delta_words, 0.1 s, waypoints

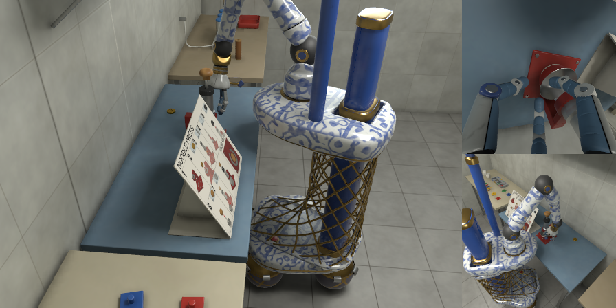R -66 831 1495, -12 95 -29, -35 -31 -88, 39, tips 0 -28 147, 24 13 147, -23 14 147. Base. Camera 928, 0 58 82, 100 1 0

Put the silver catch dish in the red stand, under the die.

R right 11 up 34 away 31 cw 1 open 29t500485500i513508500m486508500 B500500500
